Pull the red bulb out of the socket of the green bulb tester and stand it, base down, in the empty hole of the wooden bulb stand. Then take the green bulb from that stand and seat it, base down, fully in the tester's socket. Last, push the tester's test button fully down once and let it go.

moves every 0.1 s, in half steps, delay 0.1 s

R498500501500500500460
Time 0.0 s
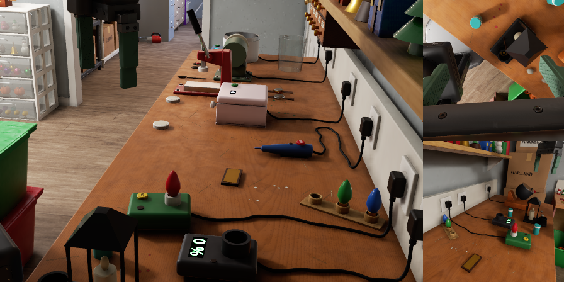C522 R461547416500600500563500422110e375483449

R501504506502500499460
R503514516501502497460
R507528532504504494500
R511544545507506490460
R514556557508506488466
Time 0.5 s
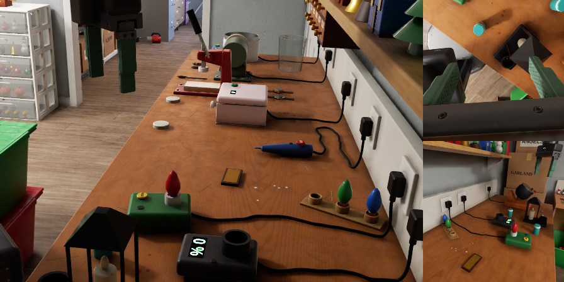C522 R463551420503600502561500421074e374483449

R518564566509508485500
R518568571508508483500
R518570571511508484500
R520570570511508484500
R521570567511510484500
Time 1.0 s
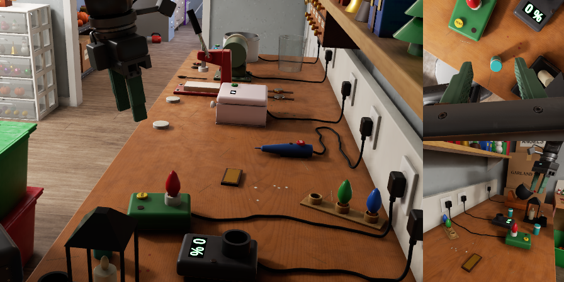C522 R467569438516598510555499417051e371483449

R522572565509510485500
R522574560511508484500
R524574550511508484500
R526572539509508485500
R521558528
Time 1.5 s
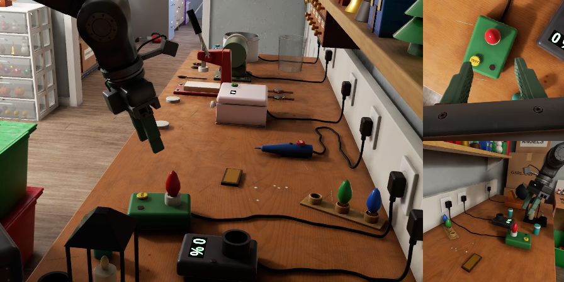C522 R473589453530594516548500412051e377483450

R514540516503502497500
R507522506
hold
hold
hold
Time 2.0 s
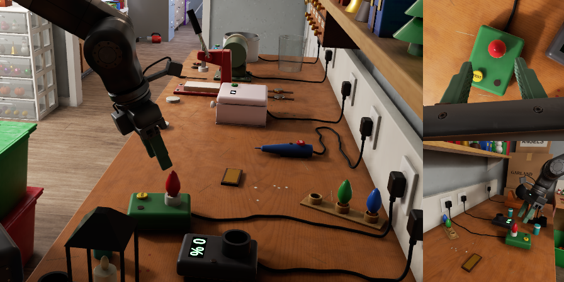C522 R476597456533593518547500412051e385484451

hold
R504508500
R510520502
R517534504
R519544505
R522552506
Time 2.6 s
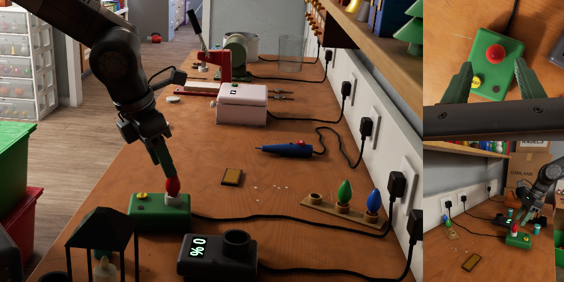C522 R479602457533593518547500412051e389485452

R519552509
R515540509
R507524506
R503510501
R498502501
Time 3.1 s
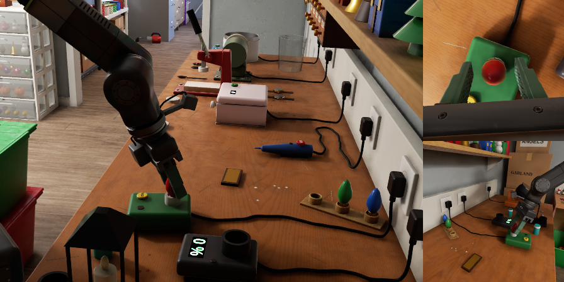C522 R483613458533593518547500412051e402488454

hold
R498500501500500500460
R498500501500500500460
R498498501500500500460
hold
hold
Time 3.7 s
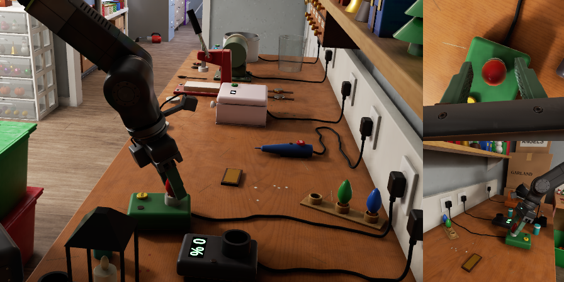C522 R483613458533593518547500412051e403488454

R500500500500500500467
hold
hold
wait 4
R498486501
R500470500
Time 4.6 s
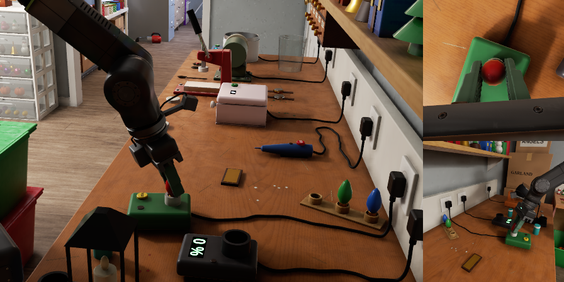C522 R483613458533593518547500412026e403488454

R503452501
R511446504
R531460510500502500500
R553482516500506500500
R578500523500514500500
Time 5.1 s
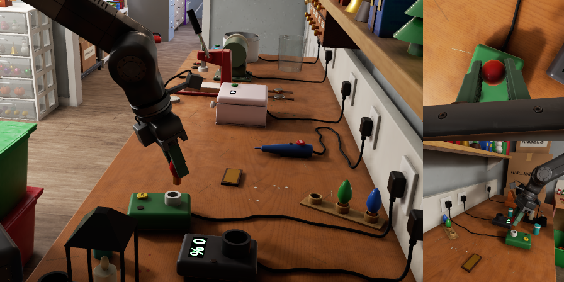C522 R486602459533593517546500411026e397486454

R593506527499520498500
R600510528499522498500
R601510530501522497500
R602510529501522497500
R600510528499522498500
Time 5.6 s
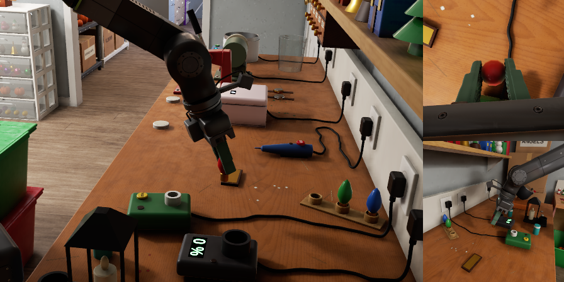C522 R511604466535593511531500405026e416493459

R600512528500520500500
R600512528502520499500
R597514527501522497500
R595518526499520498500
R588524527499512498500
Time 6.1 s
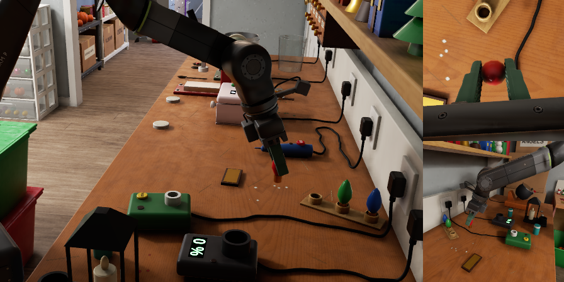C522 R538608474537593504511500401026e436507467

R578528524
R556522517
R534514509
R515506504
hold
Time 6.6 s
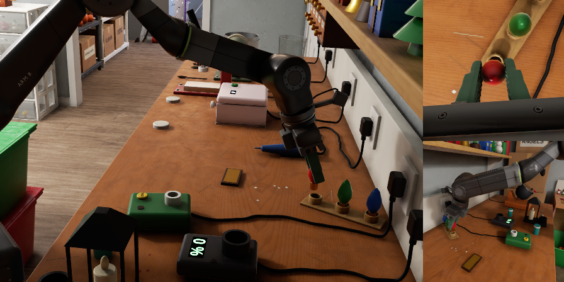C522 R556614480537593502506500400026e450521472

hold
hold
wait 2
R496496500
R494494501
hold
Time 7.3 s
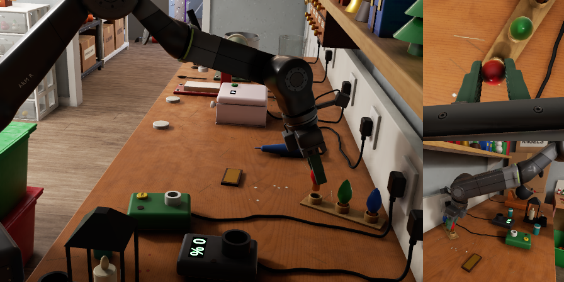C522 R557614480537593502506500400026e451521472

hold
hold
R499504498
R501512497
R503520497
R501526497
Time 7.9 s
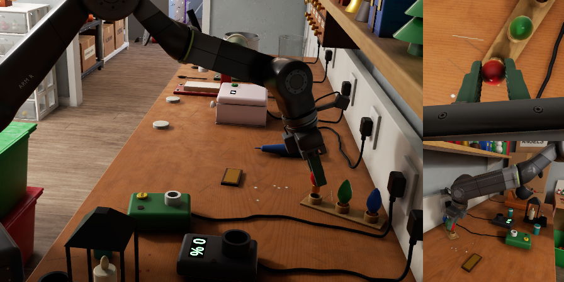C522 R557616479537593502506500400026e451522472

R497524499
R498516501
R496506502
hold
hold
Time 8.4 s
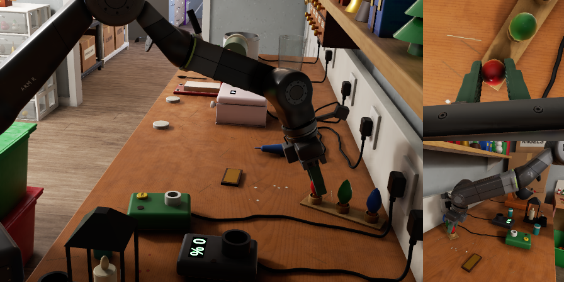C522 R558621479538593502506500400026e453524472

R498500501500502500518
hold
hold
hold
hold
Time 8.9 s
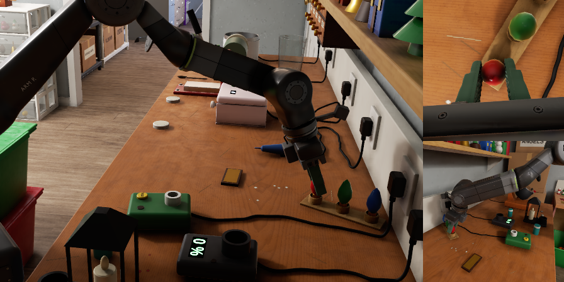C522 R558621479538593502505500400032e453524472

hold
R493490499
R488476499
R480458500
R474438501
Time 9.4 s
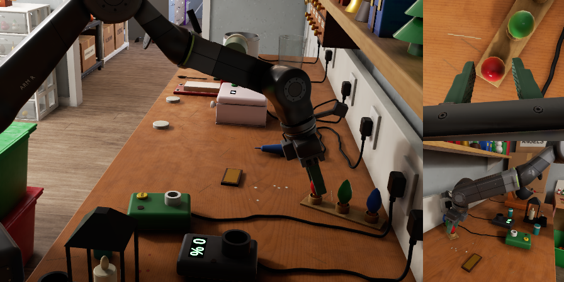C522 R556618479538593502505500400044e452523472

R479434496
R493448488
R519472479
R543492468
R551502467
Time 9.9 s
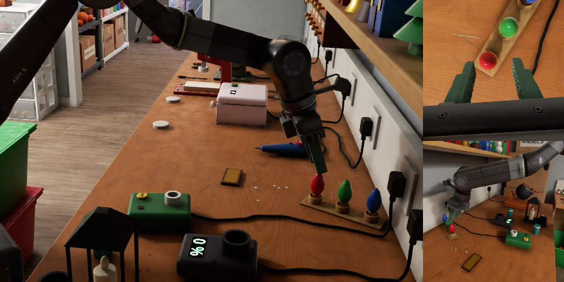C522 R556606476538593502505500400044e447517470

R543504473
R524502485
R508500492
hold
hold
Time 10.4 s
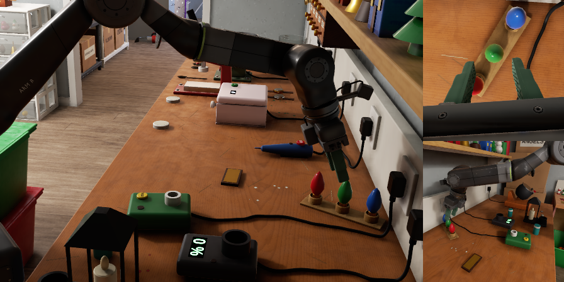C522 R565607471538593502505500400044e454524467

hold
R501504502
R504514500
R509528500
R513536501
R516540502
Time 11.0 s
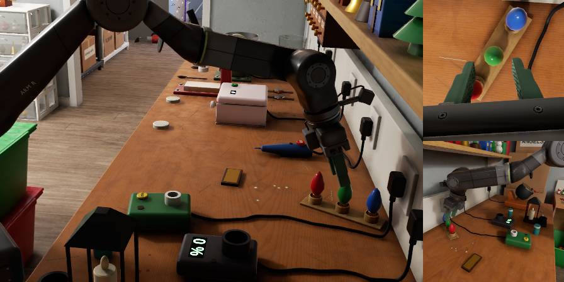C522 R566611471538593502505500400044e456526468

R513540501
R509530500
R504520500
R502508499
hold
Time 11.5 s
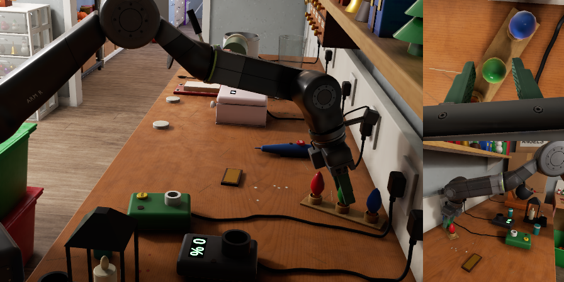C522 R570620471538593502505500400044e461533468

hold
R496498502500500500460
R496498502500500500460
R498498501500500500460
R498496501
R498496501500500500460
hold
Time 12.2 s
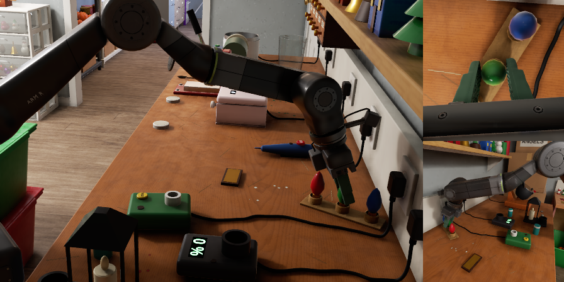C522 R570621471537593502505500400028e461534468

hold
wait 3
R496484500
R496470500
R491452500
R481444497
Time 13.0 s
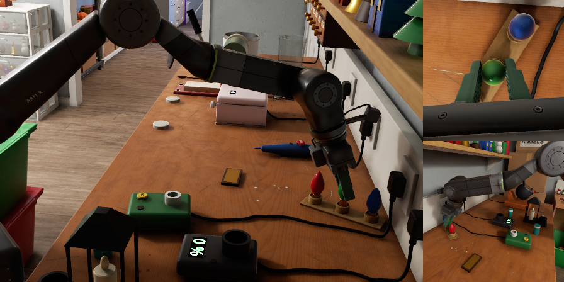C522 R570618471537593502505500400027e460532468

R458450494
R435468491
R416480489
R403486488
R396488487
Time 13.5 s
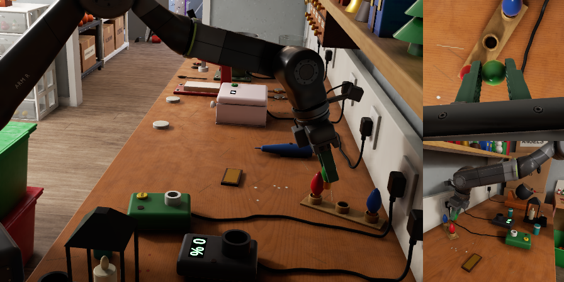C522 R557608469538593502505500400027e449518466

R395488485
R397488484
R397488484
R396488487
R396488487
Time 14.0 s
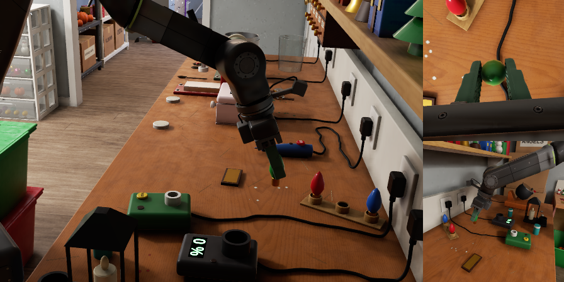C522 R530605465538593502505500400027e430501463

R396488487
R395490485
R395494485
R398498486
R405504487
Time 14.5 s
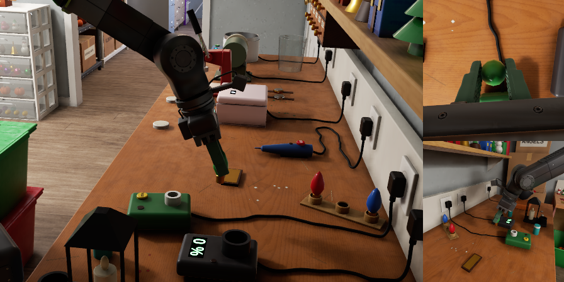C522 R503603461538593502505500400027e409490458

R416508487
R437508491
R458506494
R479504498
hold
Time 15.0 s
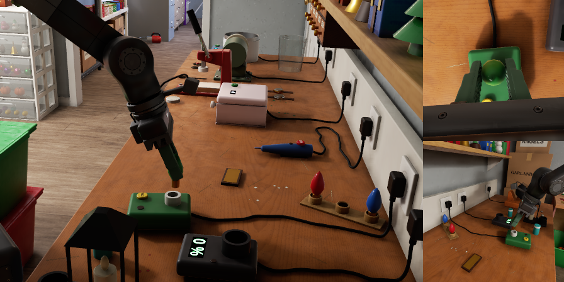C522 R484604458538593502505500400027e395486456

hold
hold
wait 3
R500500500
hold
hold
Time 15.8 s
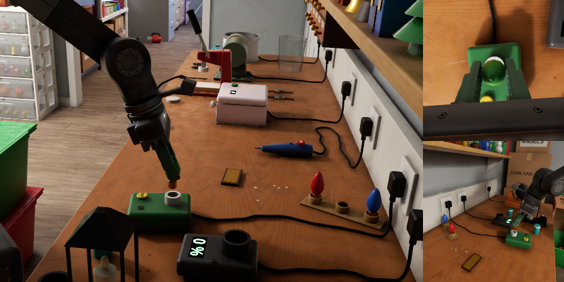C522 R483605458537593502505500400027e395486455

hold
R501504502
R501510502
R500518500
R500524500
R498528501
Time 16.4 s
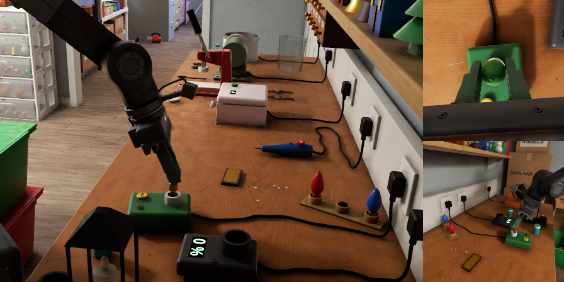C522 R483607458537593502505500400027e397486456

R498526501
R498520501
R498514501
hold
R498502501
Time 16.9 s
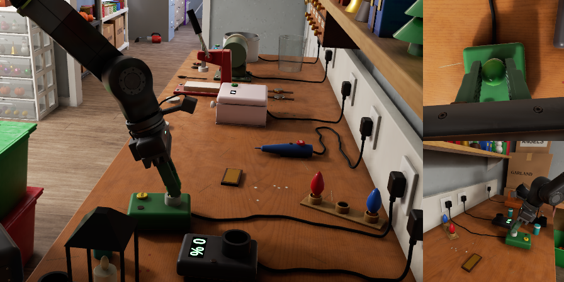C522 R483613458538593502505500400027e402488457

hold
hold
R498500501
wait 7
R498500501500500500517
hold
hold
hold
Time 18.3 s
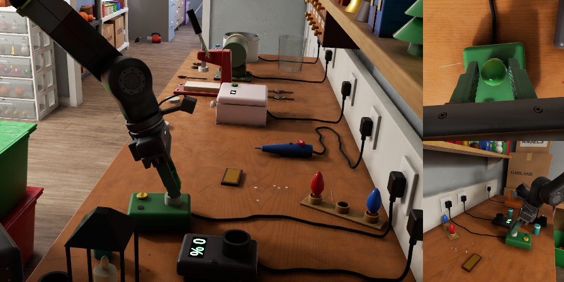C522 R483613458538593502505500400044e402488457

R497498499
R488494499
R475492498
R456486500
R447484504500498500460
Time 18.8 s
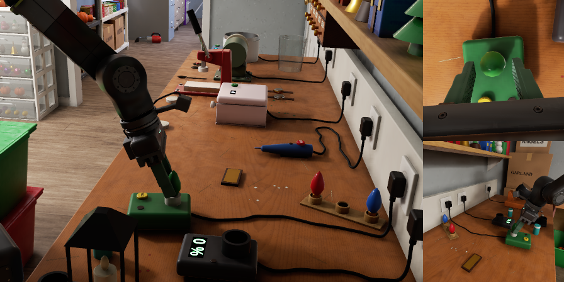C522 R480612458537593502505500400044e400487457

R448492512500498500460
R458504519500500500460
R471514519500500500462
R482516514
R492512508
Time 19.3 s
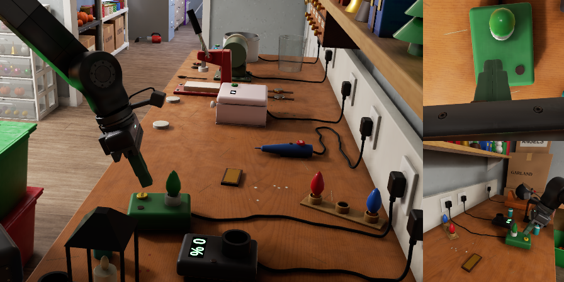C522 R469612461538593502506500400000e391485456

hold
hold
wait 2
R502504499
R502512499
R500518500
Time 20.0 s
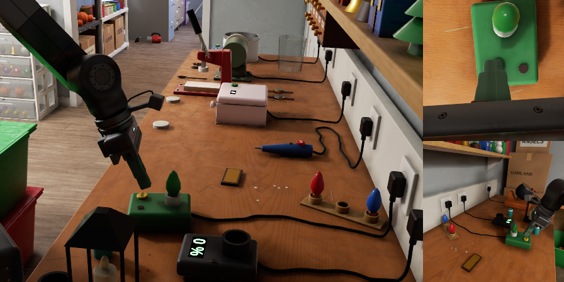C522 R469613461538593502506500400000e392485457

R500520500
R500518500
R498516501
hold
hold
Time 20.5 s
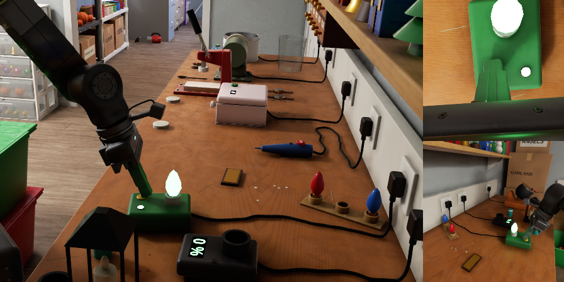C522 R469617461538592502506500400000e397487458

R498494501
R497478499501500502540
R494450501501500502540
R487428499500500500540
R478420501500500500540
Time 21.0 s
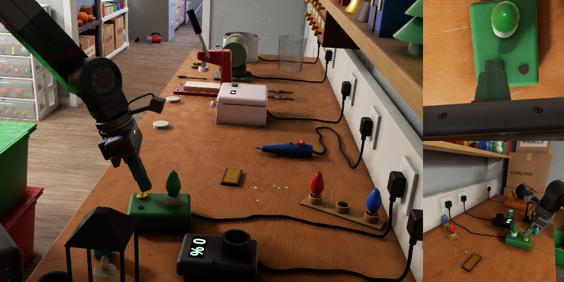C522 R469612461537593502505500400000e391485456

R473424499500500500540
R476442500500500500540
R484462498500500500540
R494482501500500500537
R498494501
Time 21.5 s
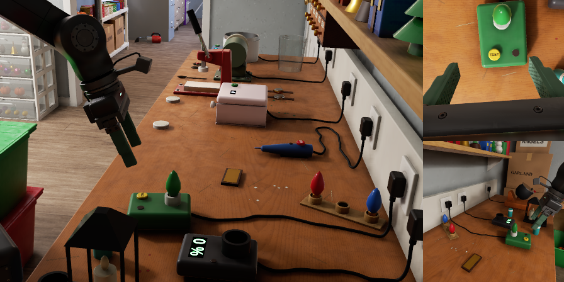C522 R463595461538593502506500400092e370483449

hold
hold
hold
hold
hold
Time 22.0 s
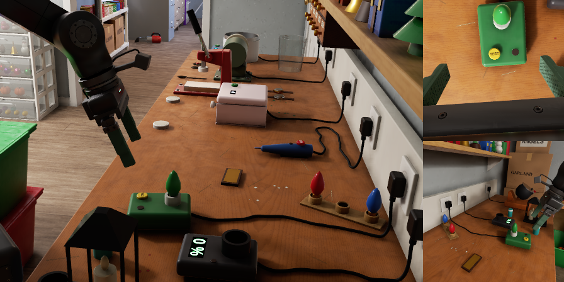C522 R463595461538593502506500400110e370483448

hold
hold
hold
hold
hold
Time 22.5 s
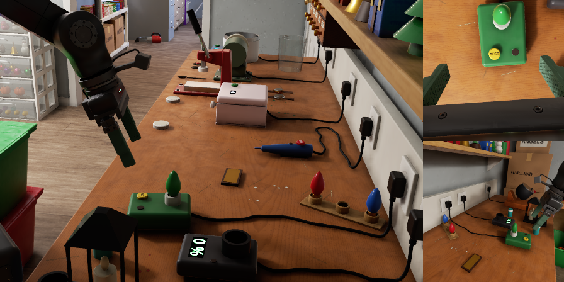C522 R463595461538593502506500400110e370483448

done
